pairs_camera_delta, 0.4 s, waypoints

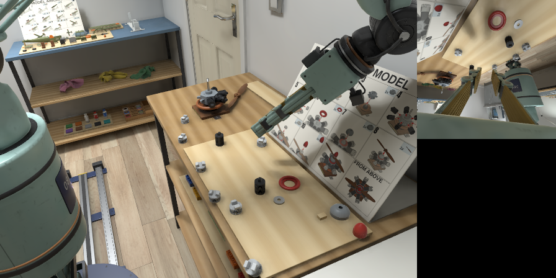R 140 -37 787, -58 50 64, -51 39 -77, 33. Camera 1353, -9 -84 -53

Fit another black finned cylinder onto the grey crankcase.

position x=+15 y=+81 z=-48 rotation rx=+8.5 ry=-9.8 rz=-2.2
